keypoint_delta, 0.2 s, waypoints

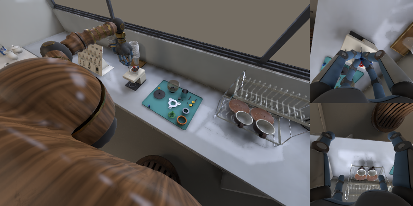R 574 352 -71, 0 100 0, -30 0 95, 195, tips 0 -110 179, 109 0 179, 0 109 179, -109 0 179. L -243 549 816, 0 100 0, -68 0 73, 12, tips 0 15 178, 16 0 178, 0 -16 178, -16 0 178. Base. Camera 1655, 0 82 57, 100 0 0

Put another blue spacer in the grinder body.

R500500500m500500500r500500500 L499506500508500492493500509t500492495i487498493m499514493r512501493 B500500500
